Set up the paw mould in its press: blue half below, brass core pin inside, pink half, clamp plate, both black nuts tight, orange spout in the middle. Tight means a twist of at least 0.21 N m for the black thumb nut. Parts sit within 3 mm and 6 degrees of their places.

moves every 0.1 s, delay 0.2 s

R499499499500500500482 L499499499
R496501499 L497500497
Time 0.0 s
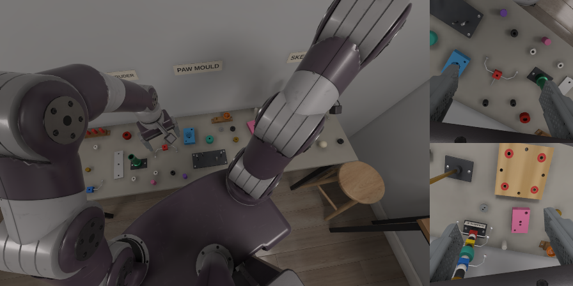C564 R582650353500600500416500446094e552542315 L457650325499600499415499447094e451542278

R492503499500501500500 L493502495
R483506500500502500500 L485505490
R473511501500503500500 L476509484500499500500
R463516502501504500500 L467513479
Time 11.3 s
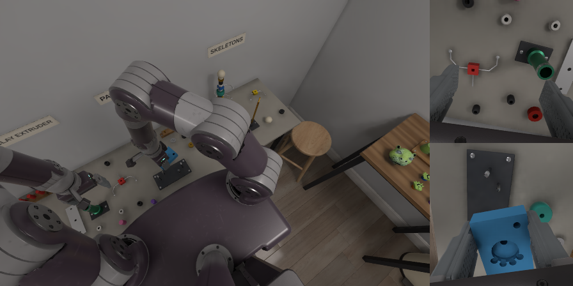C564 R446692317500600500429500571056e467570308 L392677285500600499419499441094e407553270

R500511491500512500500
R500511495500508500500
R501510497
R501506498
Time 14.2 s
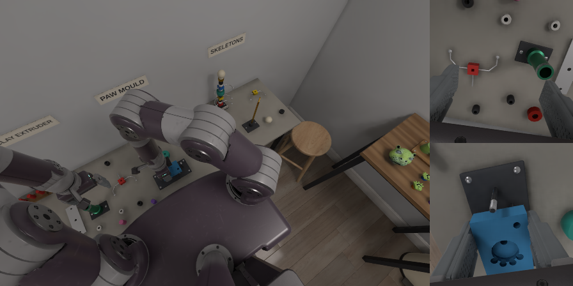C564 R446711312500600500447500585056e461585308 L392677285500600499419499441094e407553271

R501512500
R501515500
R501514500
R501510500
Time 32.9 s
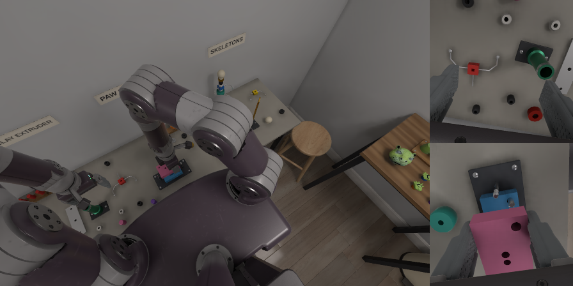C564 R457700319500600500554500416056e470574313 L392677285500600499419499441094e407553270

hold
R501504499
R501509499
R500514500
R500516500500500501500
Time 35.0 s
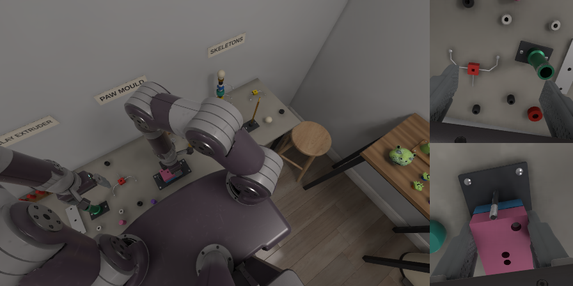C564 R457713319500600500554500416056e466587315 L392677285500600499419499441094e407553270

R501501499500500500514
hold
hold
hold
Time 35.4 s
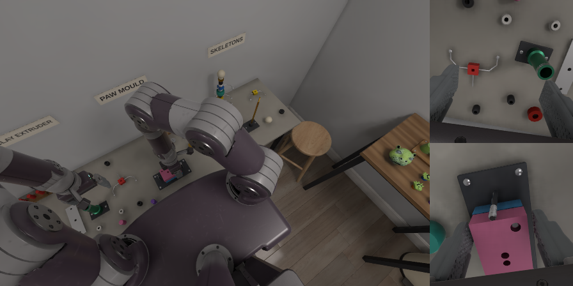C564 R457714318500600500554500416070e466587314 L392677285500600499419499441094e407553270

R501497500 L500500498500500500470
R501492500 L496501495
R501484500 L490504491
R502475500 L483507486
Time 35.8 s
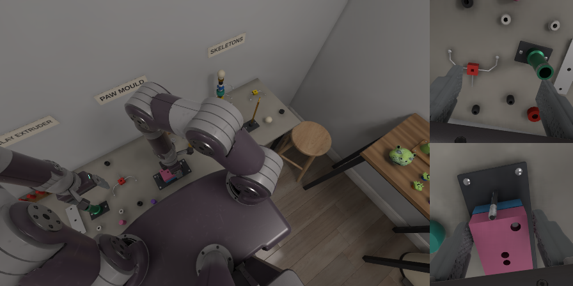C564 R456712319500600500554500416070e466586314 L391677284500600499419499441064e406553270

R504467505500498500500 L476511480
R508460513500494500500 L469514474
R513460521500491500500 L465515471
R517463530500489500500 L462516470
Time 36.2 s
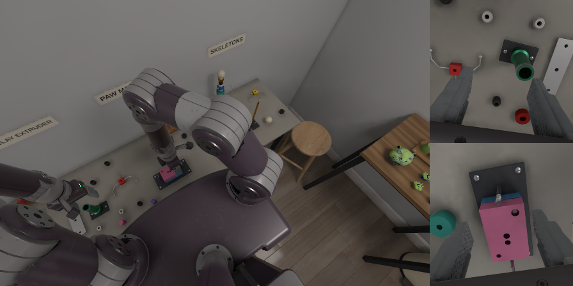C564 R458699321499600500557500418070e472573315 L380682276500600500419500441064e397558265

R520466534500487499500 L463517470
R521466536500486499500 L463517470
R521466535501486499500 L467522473
R521467535501486499500 L474532479
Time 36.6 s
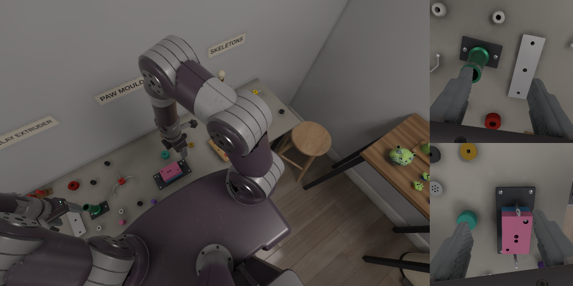C564 R465683335499600499572500430070e485560320 L363690263501600500419501441064e385567255

R521467535500486499500 L484536486
R521467535500487499500 L494534494
R519470532501488499500 L500526499
R517475527501490500500 L502517500
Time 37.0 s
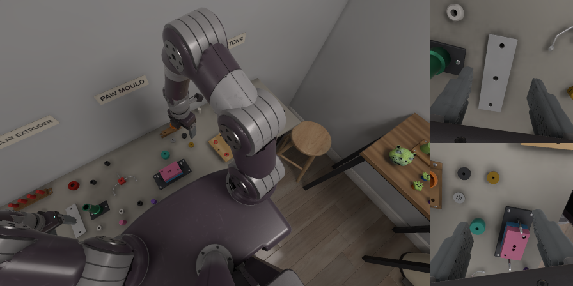C564 R473669350499600499584500446070e497552323 L355705257501600500419501441064e377581251

R513481519500492500500 L501508499
R508487512500495499500 L501503499
R505493507
R502497503500499500500
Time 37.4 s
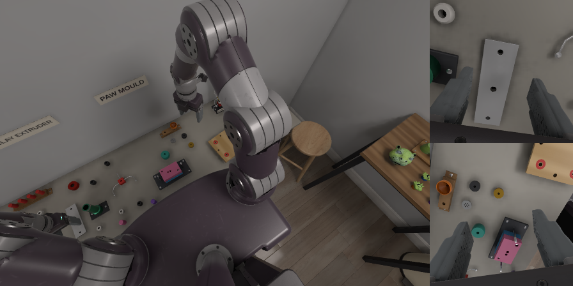C564 R478660359499600500590500457070e502548323 L355710257500600500419500441064e375586251

hold
hold
R502500499
L501501501
L502506502
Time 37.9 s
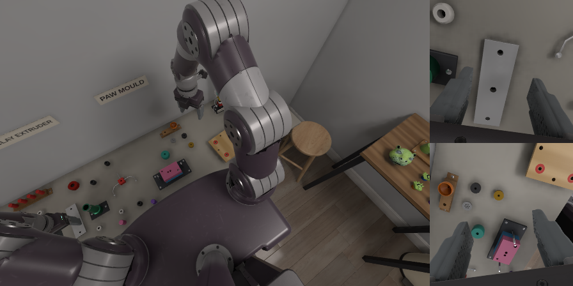C564 R478660360500600499591500458070e502548323 L355710257500600500419500441064e375586251

L503513503
L502521504
L502522503
L501516501
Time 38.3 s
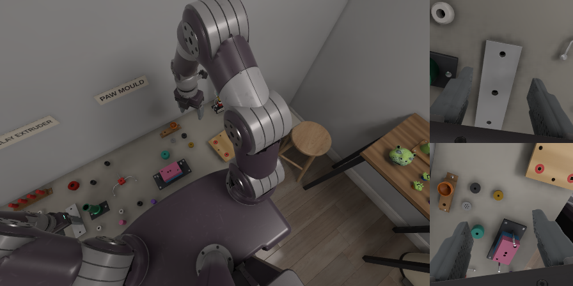C564 R478660360500600500591500458070e502548323 L356715258500600500419500441064e374592253

L501508500
L502503499
hold
hold
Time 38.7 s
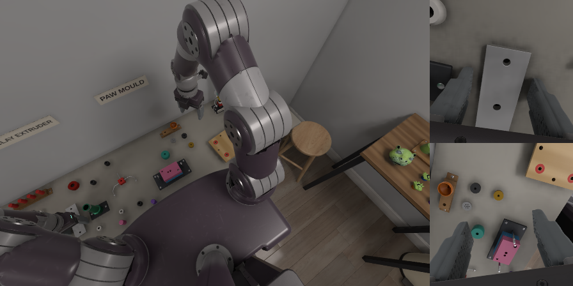C564 R478660360500600500591500458070e502548323 L356721259500600500419500441064e373597253

L500499500500500500460
L500499500500500500460
L501499500500500500460
L501499499501500500490
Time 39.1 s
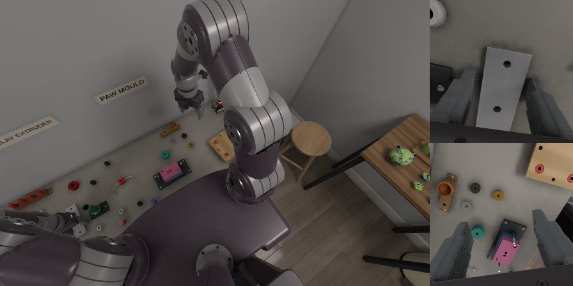C564 R478660360500600499591500458070e502548323 L356721259500600500419500441043e373597253

L501499499501500500490
L501499500500500500490
hold
L501499500
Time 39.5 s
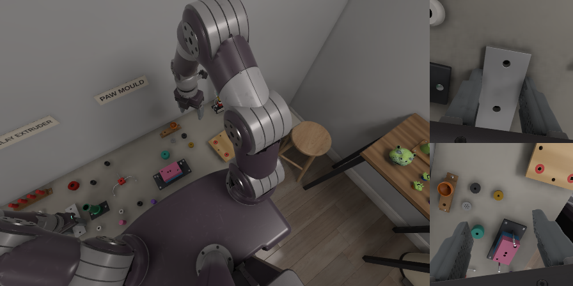C564 R478660360500600499591500458070e502548323 L356721258500600500419500441043e373597253

hold
hold
hold
L501494500
L501488500
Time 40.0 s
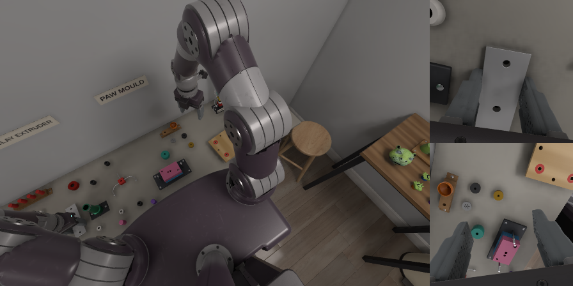C564 R478660360500600499591500458070e502548323 L356721259501600500419500441043e373597253

L501478500
L501468500
L502458500
L503451501500499500500
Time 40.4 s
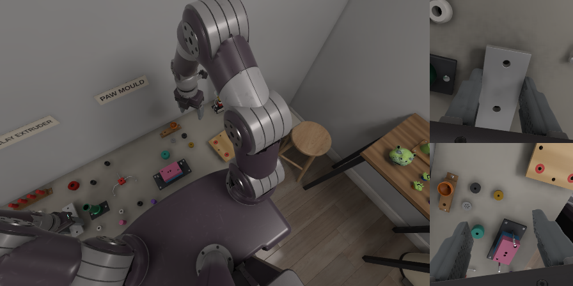C564 R479660360500600499591500458070e503548323 L356713259500600500419500441043e375588253

L510450506500496500500
L519454512500492500500
L528461519500488499500
L534468524500485499500
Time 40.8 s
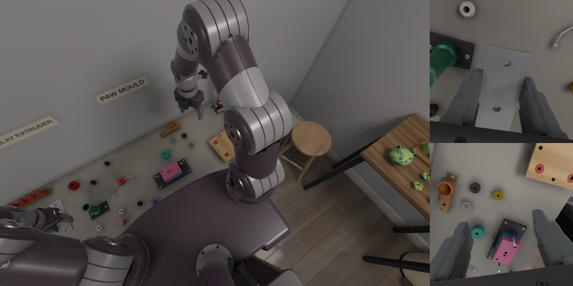C564 R478660360500600499591500458070e502548323 L360692261499600500423499436043e383569254

L538475528501484499500
L540482529501483499500
L541491529501482499500
L541498529501482500500
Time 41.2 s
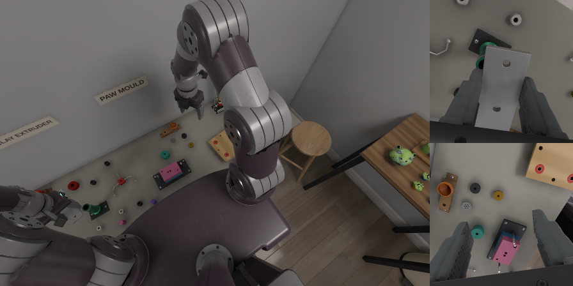C564 R478660360500600499591500458070e502548323 L375681273500600500441500419043e395558261

L541502529501481500500
L542505530501481499500
L542506529501482499500
L542506529501482499500
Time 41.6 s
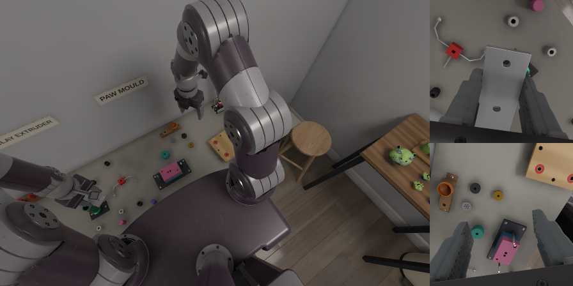C564 R478660360500600500591500458070e502548323 L393682285500600500465500406043e405557273

L541506529500482499500
L541507529500482500500
L541507530501482500500
L542507529501482500500
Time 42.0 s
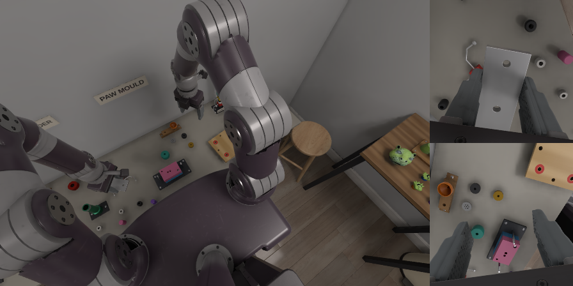C564 R478660360500600500591500458070e502548323 L410686298500600499492499400043e417560285

L542507529501481500500
L541506530501482500500
L541506529501482499500
L542507529501482499500
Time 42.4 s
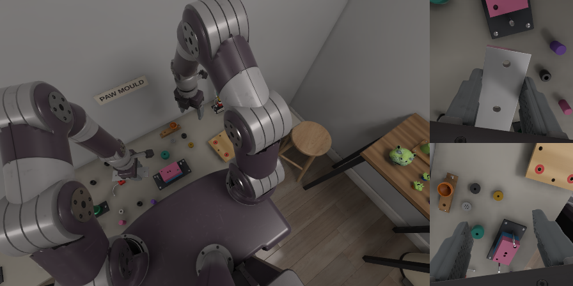C564 R478660360500600499591500458070e502548323 L428689311499600499520500402043e432564294

R500499499 L541507529501482499500
L539508527501483499500
L532511522501486499500
L523514516501489500500
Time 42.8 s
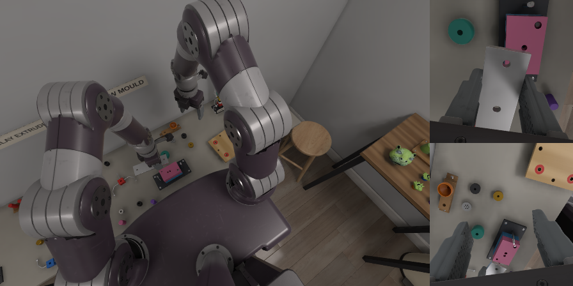C564 R478660360500600499591500458070e502548323 L445692323500600499545500411043e445569300

L513514509
L505511503500498499500
L501506499
hold
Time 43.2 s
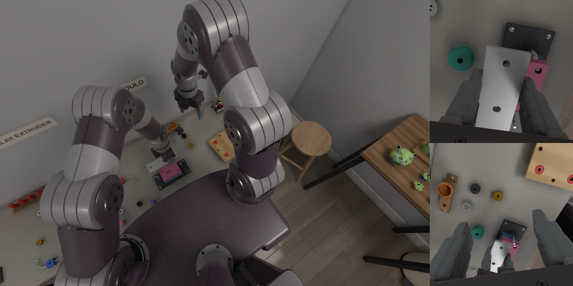C564 R478660360499600499591500458070e502548323 L452698328500600500554500416043e450575303

hold
L500499499
hold
hold
hold
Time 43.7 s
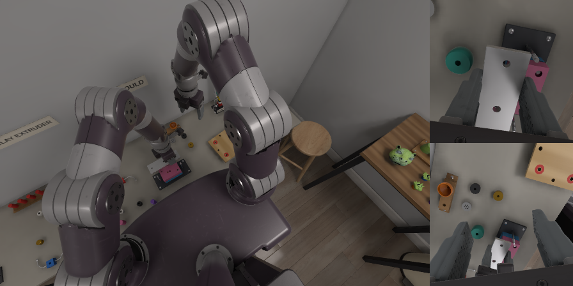C564 R478660360499600499591500458070e502548323 L452699328500600500554499416043e450576304

R499499498 L499499499
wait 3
L502499496
L505499492
L509499486
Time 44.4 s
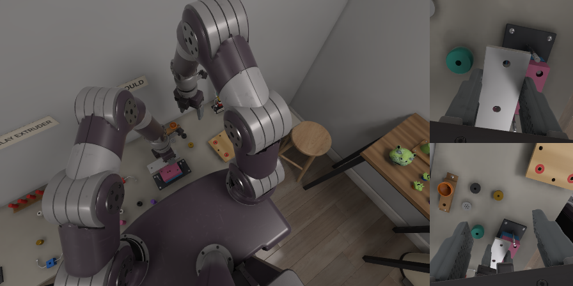C564 R478660360499600499591500458070e502548323 L452699327500600500554499416043e450576304

L511500482500501501500
L510502485
L507504489
L504507494
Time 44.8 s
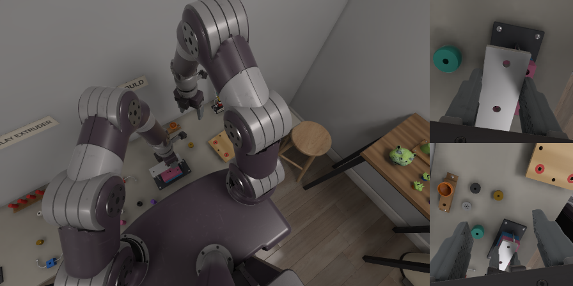C564 R478660360499600499591500458070e502548323 L456699322499600500553500415043e454575302

L501509497
L500508499
L500506499
hold
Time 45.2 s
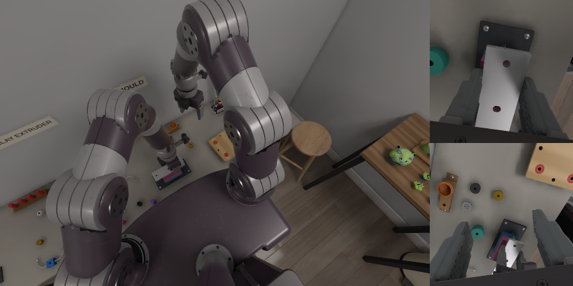C564 R478660360499600499591500458070e502548323 L457703320499600499553500415043e455578304

hold
hold
hold
L499503499
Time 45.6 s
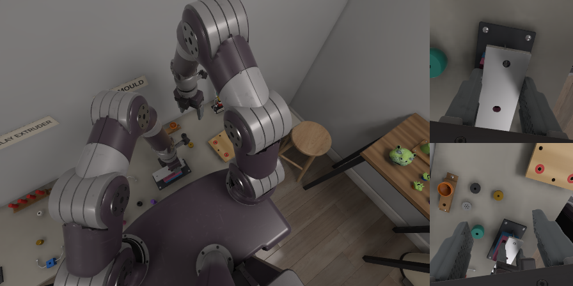C564 R478660360499600499591500458070e502548323 L457704320500600500553500415043e455579304

L500507499
L500508499
L500507499501500500500
L500504499
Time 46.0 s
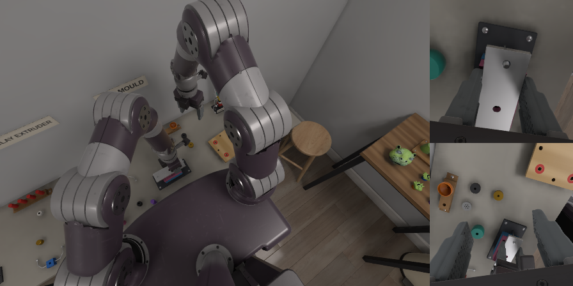C564 R478660360499600499591500458070e502548323 L457707320499600499553500415043e455582305

hold
hold
L499501499500500500515
hold
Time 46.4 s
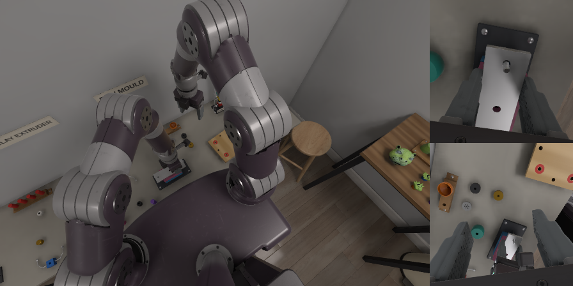C564 R478660360499600499591500458070e502548323 L457708320500600500553500415043e455583305

hold
hold
L500500497
L500495497
L499489498
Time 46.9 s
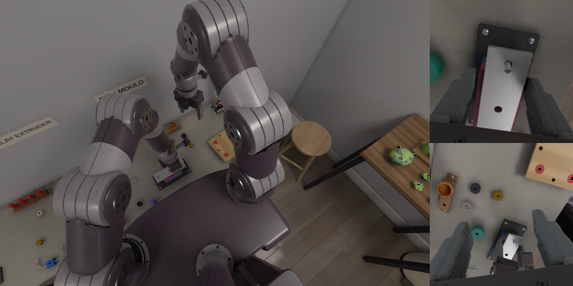C564 R478660360499600499591500458070e502548323 L457708320500600500553500415058e455583305

L495479499500502500500
L489470498500504500500
L477467495500508500500
L465467492500512500500
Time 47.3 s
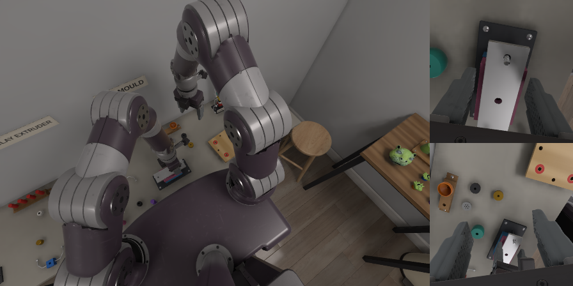C564 R478660360499600499591500458070e502548323 L456701320500600500551500414058e453575302

L457467491500514500500
L455469491500515500500
L455470491500516501500
L455470491499516501500
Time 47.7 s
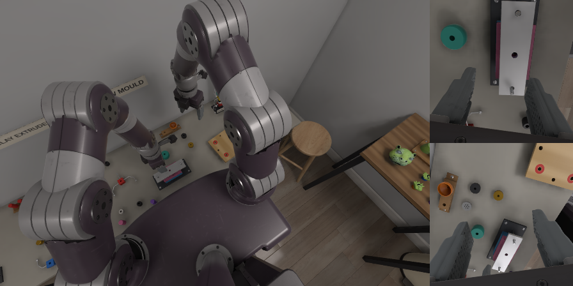C564 R478660360499600499591500458070e502548323 L440687317501600501535501406058e439562295

L455470492499516501500
L455470491499515501500
L455470491500515501500
L455470491500516501500
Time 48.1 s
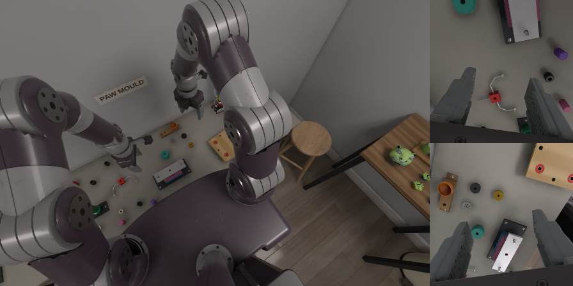C564 R478660360499600499591500458070e502548323 L421674314501600501512501401058e428552285

L455470492499516501500
L455470492499515501500
L455470492499516501500
L454469492500516501500
